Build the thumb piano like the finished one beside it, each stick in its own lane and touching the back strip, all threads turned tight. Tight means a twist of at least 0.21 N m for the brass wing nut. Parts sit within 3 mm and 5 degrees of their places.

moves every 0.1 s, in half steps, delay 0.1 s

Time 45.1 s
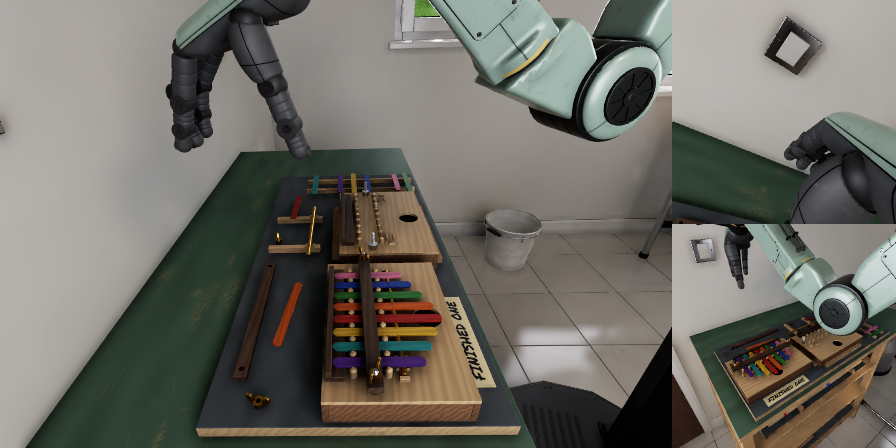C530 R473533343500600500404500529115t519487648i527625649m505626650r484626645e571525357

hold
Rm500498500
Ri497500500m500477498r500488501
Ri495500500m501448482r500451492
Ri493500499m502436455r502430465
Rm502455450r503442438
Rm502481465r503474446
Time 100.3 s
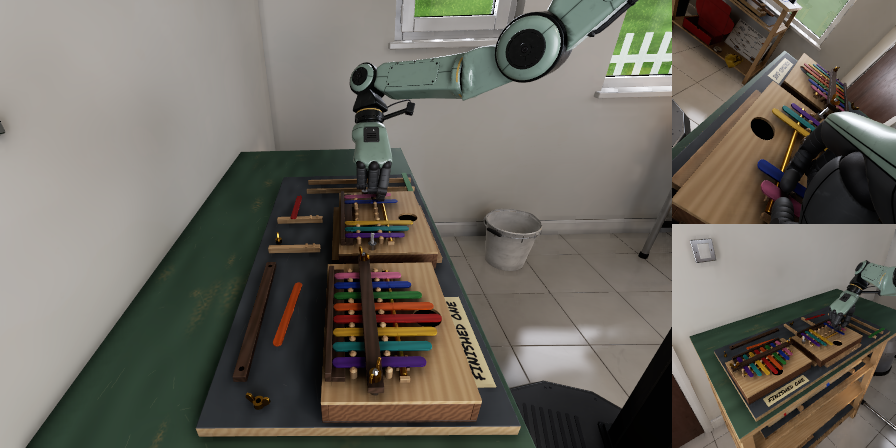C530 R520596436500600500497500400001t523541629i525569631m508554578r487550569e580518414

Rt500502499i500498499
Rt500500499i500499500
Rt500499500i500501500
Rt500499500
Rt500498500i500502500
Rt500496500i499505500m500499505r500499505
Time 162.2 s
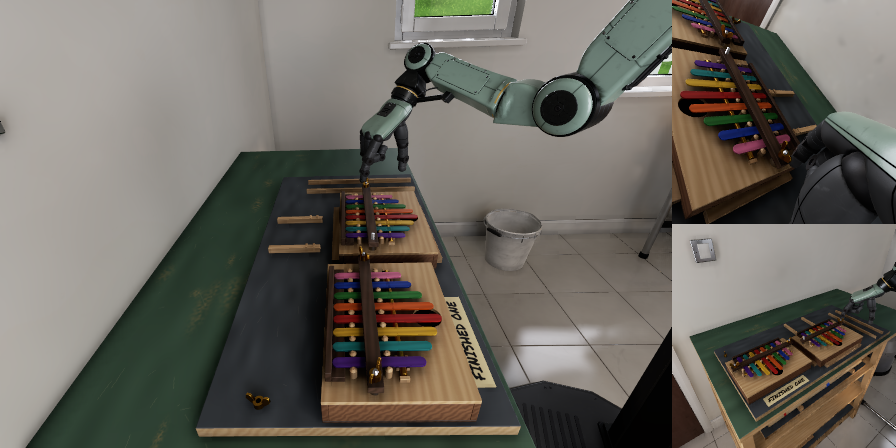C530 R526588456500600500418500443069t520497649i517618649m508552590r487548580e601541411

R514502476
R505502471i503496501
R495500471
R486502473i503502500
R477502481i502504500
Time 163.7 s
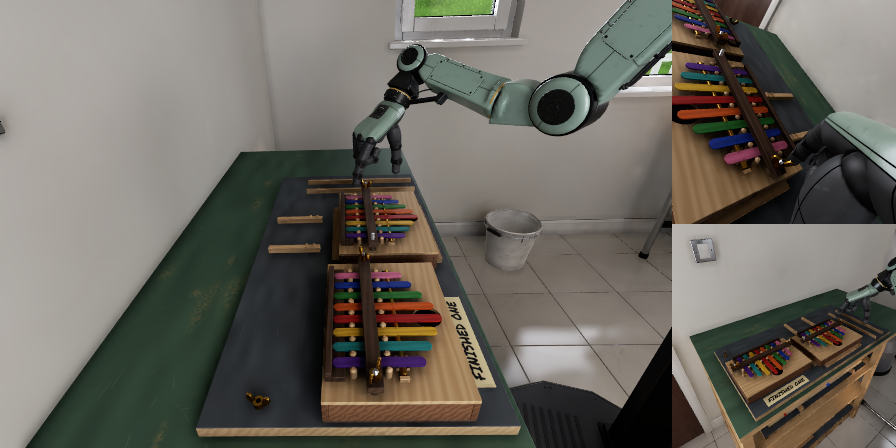C530 R521588454500600500418500442070t520497649i519620649m508552590r487548580e599540411

R495474496i499494501
R485468480i500494501
R468482454
R466498447
R482500468i501501500
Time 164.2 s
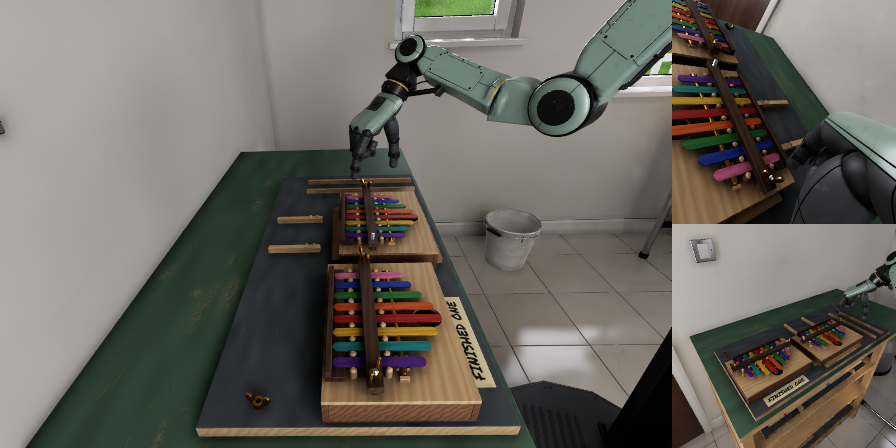C530 R517584448500600500418500443067t520497649i519614650m508552590r487548580e597541408

R496500492
hold
hold
hold
R490502477500498500500i500498500
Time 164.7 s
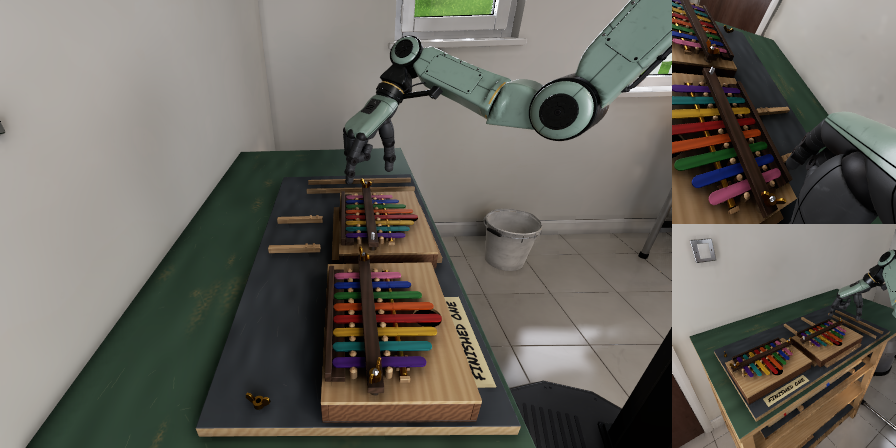C530 R516584446500600500418500443067t520497649i519615650m508552590r487548580e597541407

R481504454500494500500t500504500i500495500
R474506430500492500500t500507500i500492500
R466506411500490500500t500510500i500490500
R462510398500488500500t500510499i500489495
R459510391499488502500t500509495i500489489
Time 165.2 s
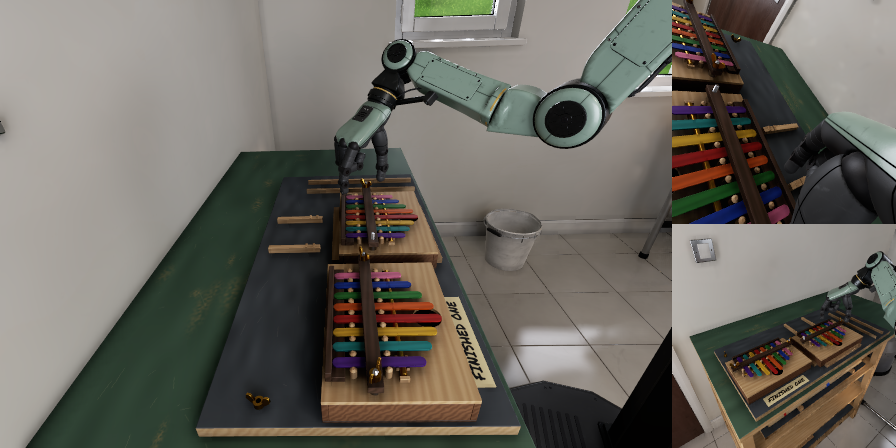C530 R509585428501600500422501437053t520506649i520604650m508552590r487548580e596544399

R459510391499488502500t500510489i501491485
R461510392500488500500t501510484i502492486
R458510392499488502500i502491492
R458510389499488502500t502506491i502491497
R459510391499488502500t501507495i501490499
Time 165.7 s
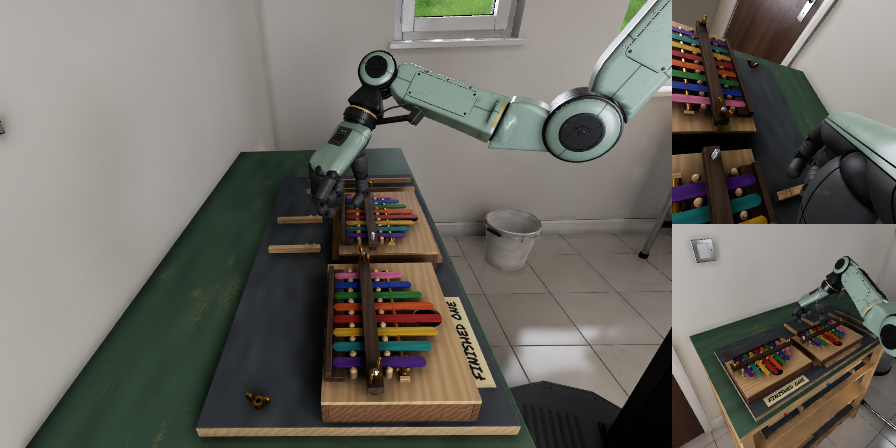C530 R499588401501600501429501429030t521521633i522588631m508552590r487548580e593544390

R458512392499486502500t501509497i501490499
R458512392499486502500t500508499i500495500
R458510392497488500500t500506500i500495500
R458512392497488500500t500507500i500496500
R458512392499488502500t500504500i500499500
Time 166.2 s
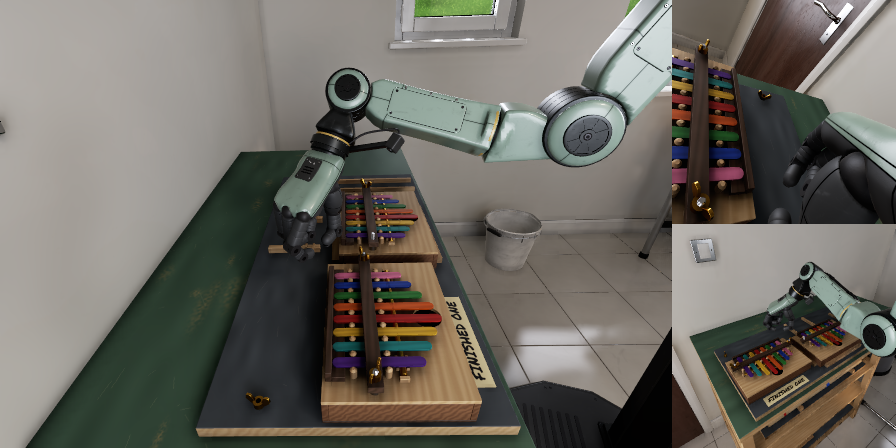C530 R487591371501600501439501421013t522532629i523577631m508552589r487548580e585542382

R459512391499488502500t501502498i501494497m500500499r500500499
R459514391499488502500t500498500i500499500m500501500r500500501
R458516392499488502500t500501500r500500501
R458516395499488502500t500503501m500500501
R461516402498490503500t500504500
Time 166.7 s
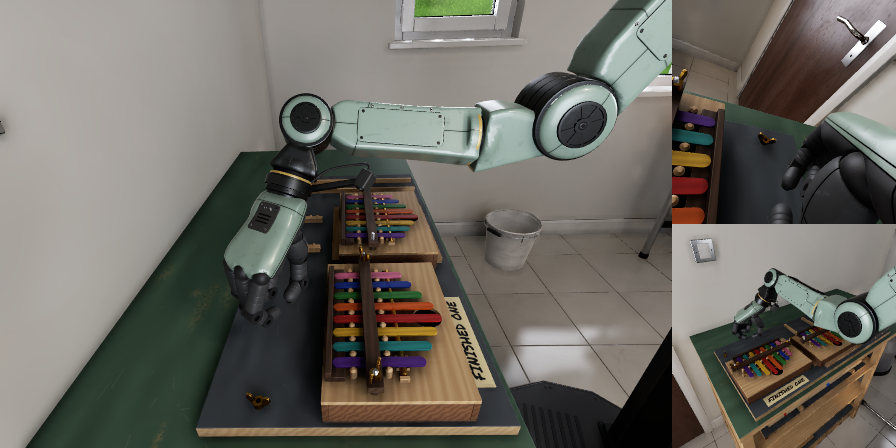C530 R476595340501600501449501414008t522535628i524573630m508553589r487548580e572535371

R465516416498492503500t500506497i501493497m500500498r500500498
R476516440499494502500t500501500i500499500m501500500r500500499
R484514462499496502500t500501499i500498499m501500500
R493510484t500499501i500503501m500500501r500500501
Ri500502501
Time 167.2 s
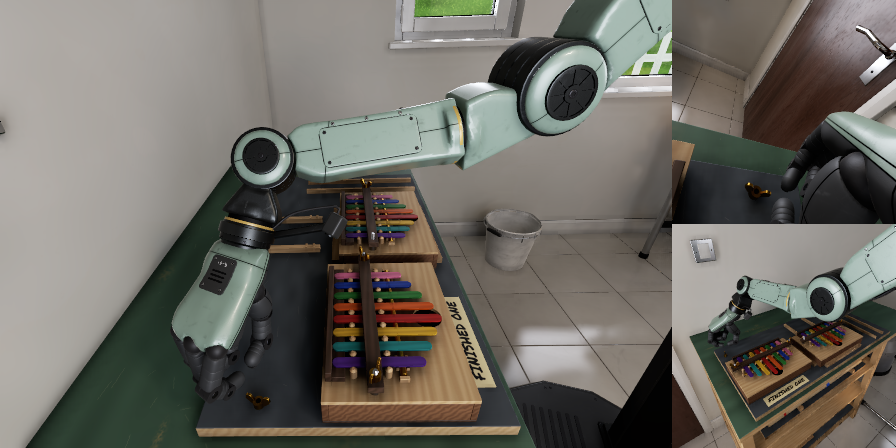C530 R469600320501600500455501410002t522540628i524571630m509552589r487548579e560524362

R500500503t500499501
hold
R500502500502498501500
R502514494502488501500
R503526487500480500500
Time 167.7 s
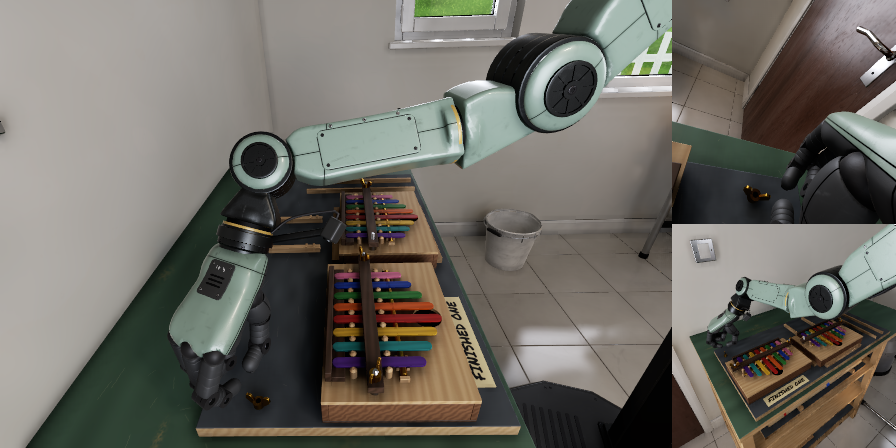C530 R468601319500600500457500410004t522540628i524573631m508553589r487548580e558522361

R502530488500482500500
R502528494500490500500
R502522497
R503510500
R502502501
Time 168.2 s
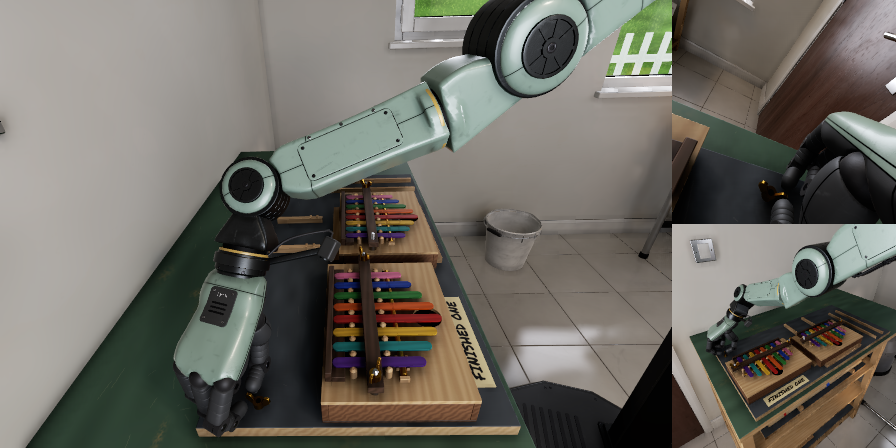C530 R469608317500600500467500406004t522540628i524573631m508553589r487548580e550512360

hold
hold
Rt500503500i500497500
Rt500505500i500495500
Rt500505500
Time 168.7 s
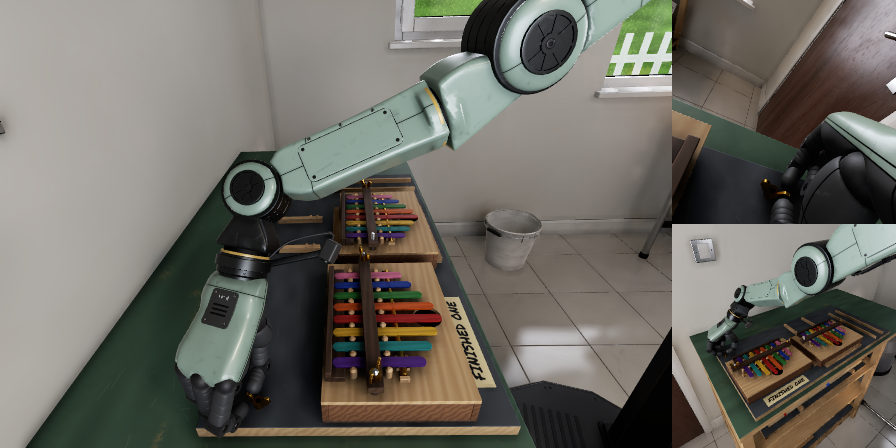C530 R469608317500600500467500406000t522542628i524570631m508553589r487548580e550512360

Rt500504500i501495500
Rt500503500i501495500
Rt500503500i501495500
R500496500t500499500i500499500
R499486502t500501499i500498498m500500498r500500498
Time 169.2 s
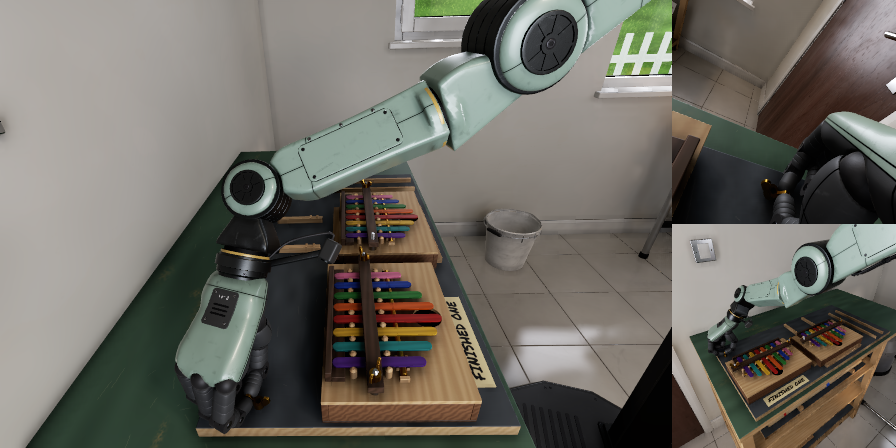C530 R469608317500600500467500406000t522546629i525565632m508553589r487548580e550512360

R502476504500502500500m500500496r500500496
R503474505500504500500t500503499i500497499
R506474505500506500500m500500496r500500497
R507470511500512500500r500501497
R510470516500516500500m500500498
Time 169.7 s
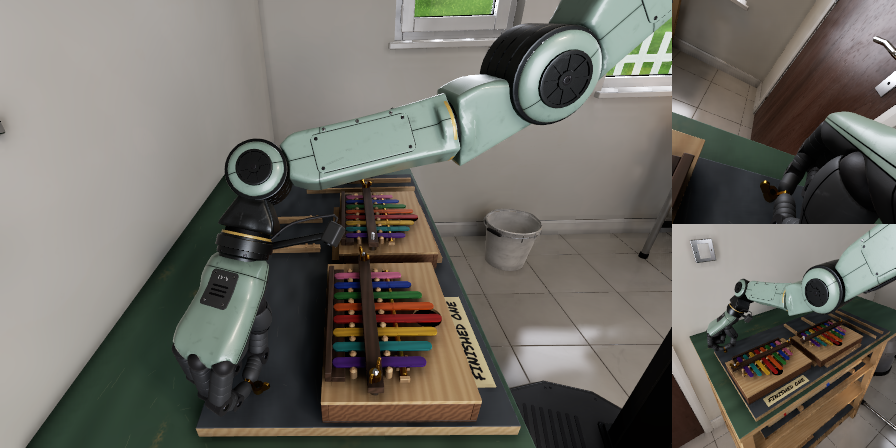C530 R470602318500600500463500407000t522546629i525564631m508553584r487548575e557521361

R512468517500518500500
R513468518501518498500
R515470520501522498500
R519470528500532500500
R525470536500538500500
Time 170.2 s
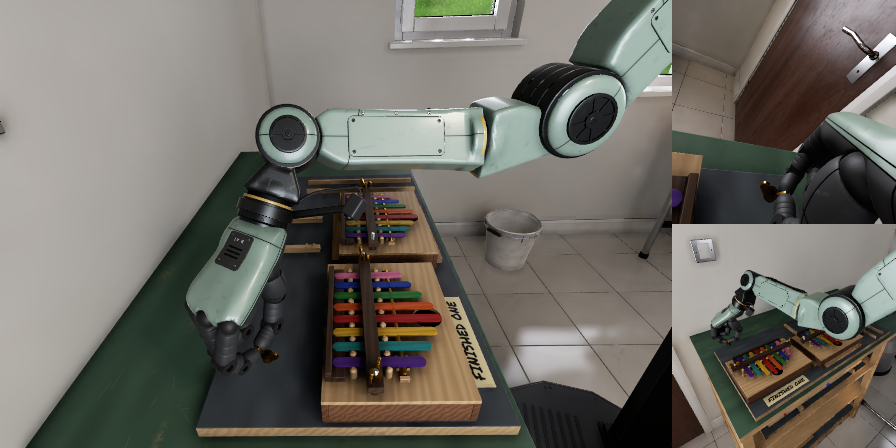C530 R473593324500600501445501416000t522546629i525564631m508553583r487549574e569532364

R530472542501544498500
R532474549503552500500
R536478554503558500500
R539482557503560500500
R539486557503562500500
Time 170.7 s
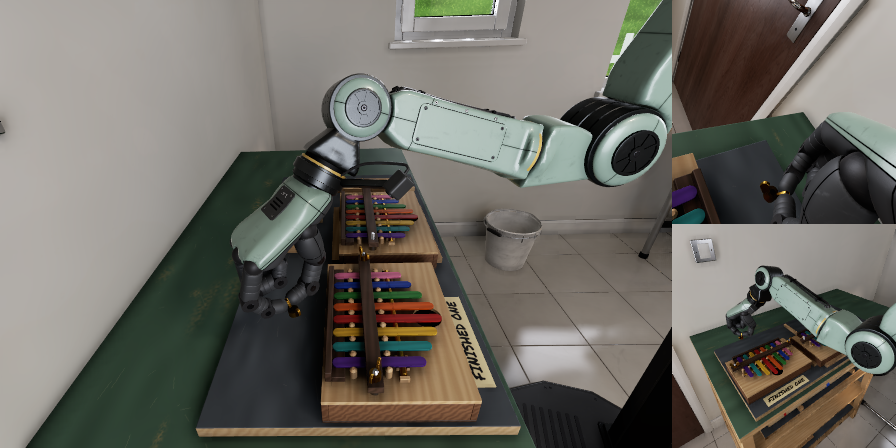C530 R483585339500600502410501457000t522546629i525564631m508553583r487549574e592545367

R539488554504562501500
R537492556504560501500
R539494557504560501500
R539498557504562501500
R539500557503562500500
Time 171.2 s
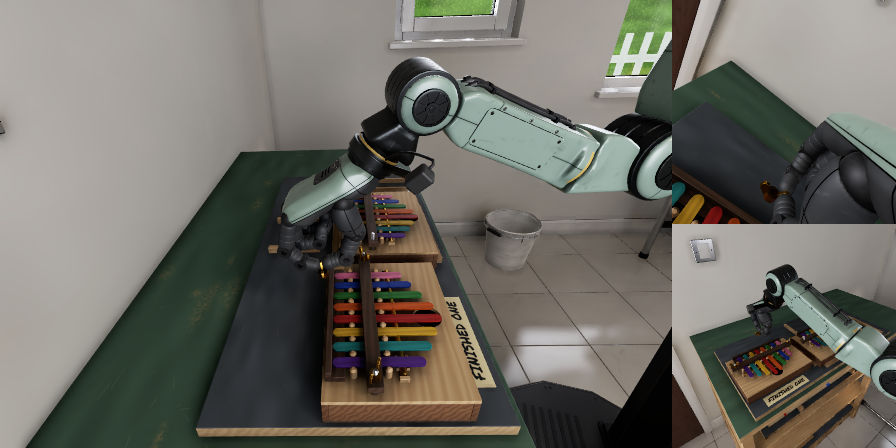C530 R493582353500600503400500508000t522546629i525564631m508553583r487549574e603549368

R538500558503560500500
R536502557504560501500
R537504556504562501500
R539508557506562499500
R537510556504562501500
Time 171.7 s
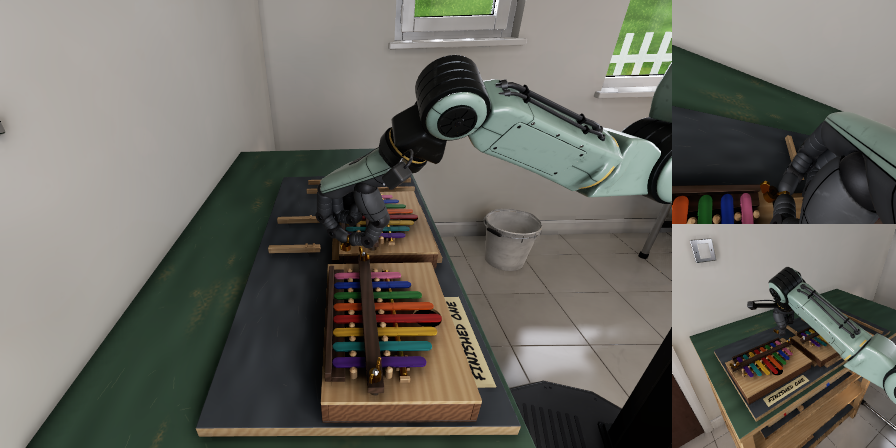C530 R505583371500600505426497567000t522546629i525564631m508553583r487549574e610551368

R537510556504562501500
R538512558504560501500
R536516557504560501500
R532518549503554500500
R522520536503538500500
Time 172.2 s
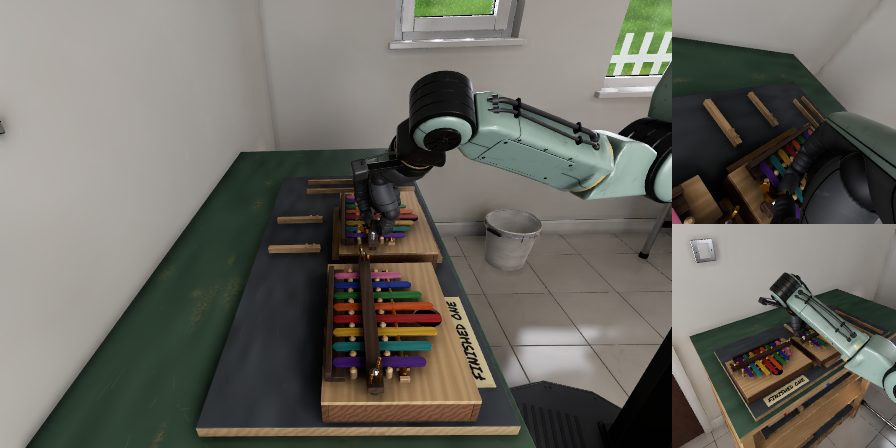C530 R514585385501600506469494595000t522546629i525564631m508553583r487549574e610551369

R515518522503524500500
R507510511
R500502503501502498500
hold
hold
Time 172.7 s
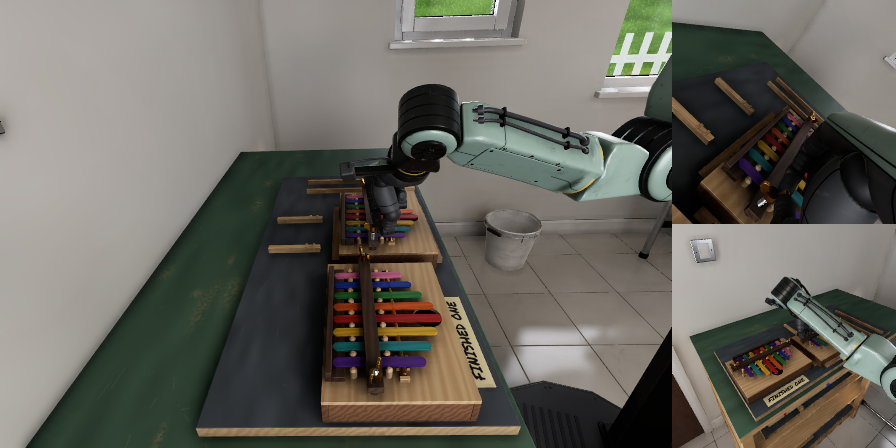C530 R517588389501600507484493598000t522546629i525564631m508553583r487549574e608551369

R501506498500502500500
R504508498499504502500
R504506498
hold
hold
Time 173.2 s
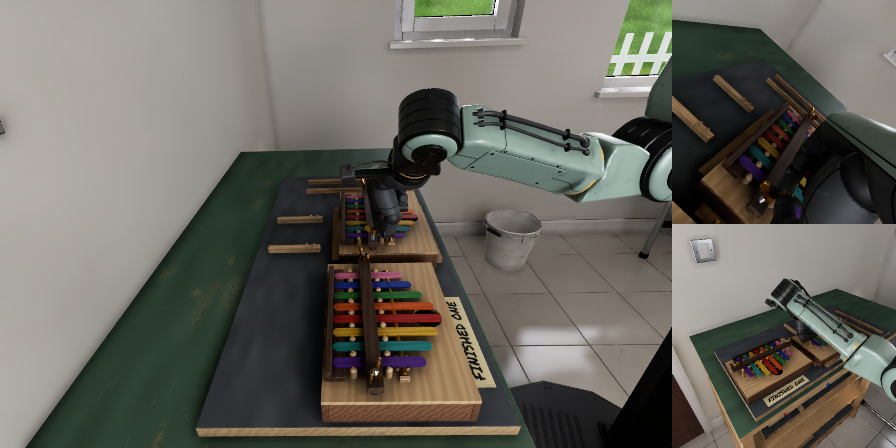C530 R518589389501600507486493599000t522546629i525564631m508553583r487549574e609551369

R499504502
R499510502502500501500
R500512500
R500514500
hold
R500502500
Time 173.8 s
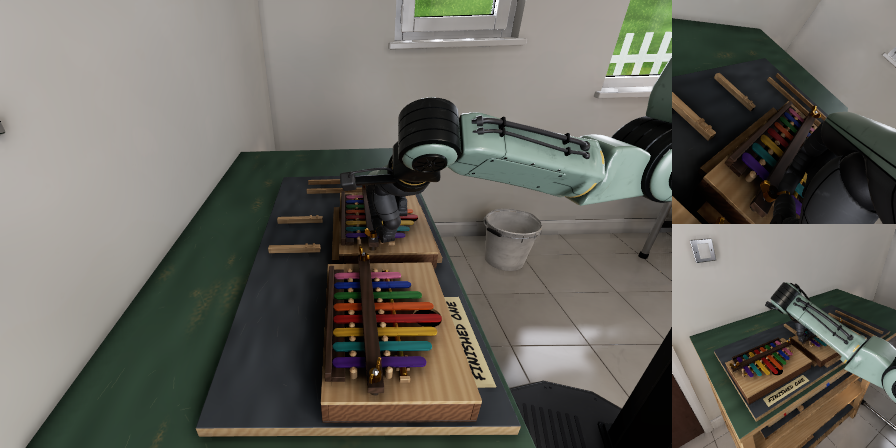C530 R517592389501600508486493599000t522546629i525564631m508553583r487549574e609551369

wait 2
R500500500t500501499i500499499
R500496500t501500500i500499500
R500494500t500499500i500501500
R500492500t500499500
R500490500t500499500i500501500
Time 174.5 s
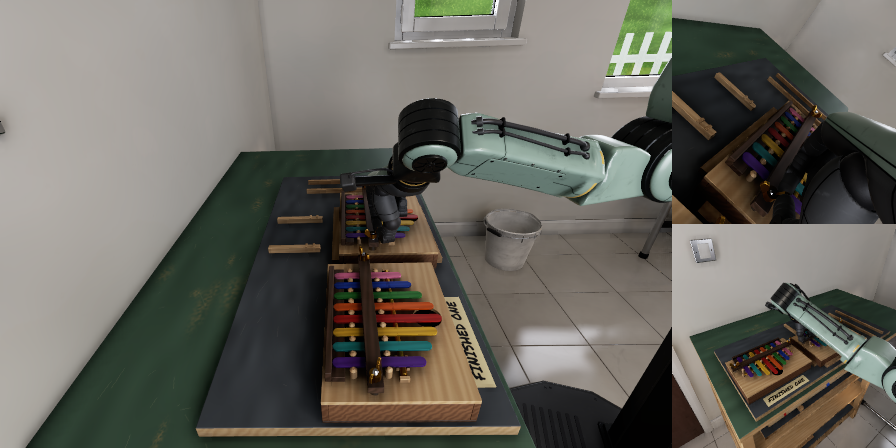C530 R517592389501600507486493599000t522544629i525565631m508553583r487549574e609551369

R500486500t500499500i500502500
R500482500t500495500i499505500
R498478499t500492500i499510499m500500503r500499503
R493478492494500501500t500490500i498511499m500499504r500499504
R487480484492500501500t500489500i499512499m500499504r500499505
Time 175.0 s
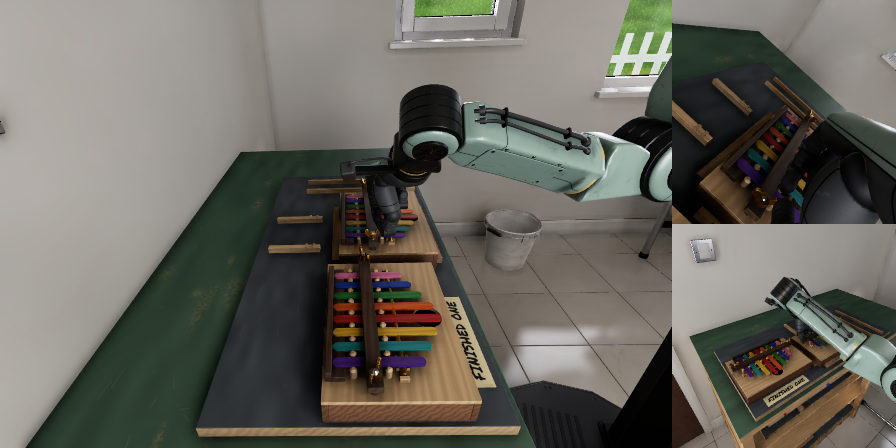C530 R517587389500600507486493599003t522540629i524571631m508553584r487549574e608551369

R485484480491500498500t500489500i499511500m500500503r500500503
R485488480491500498500t500489502i499511500m500501503
R490496490t497489508i498510504r500500501
R497498498t496489513i497509509
Rt498489515i498507513
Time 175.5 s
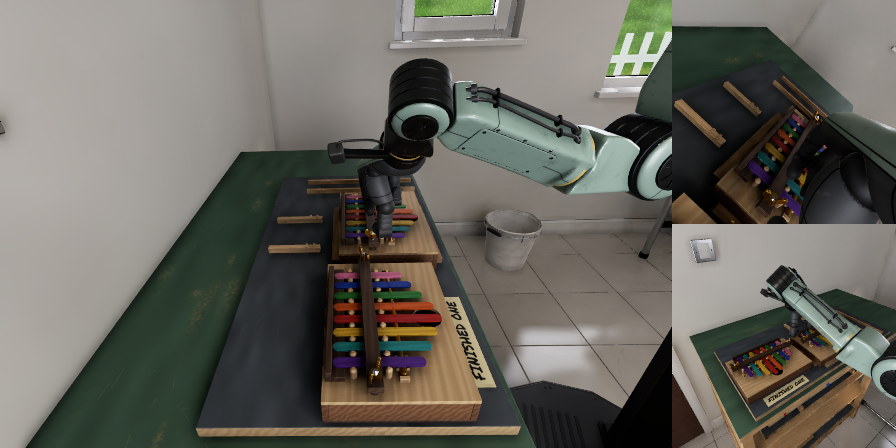C530 R514584384501600501486500599032t521521634i521591633m508553590r487548579e604550368

Rt500491511i499506514
Rt502489507i500510510
Rt502490503i500510505
Rt501490500i500512501
Rt500491500i500510500
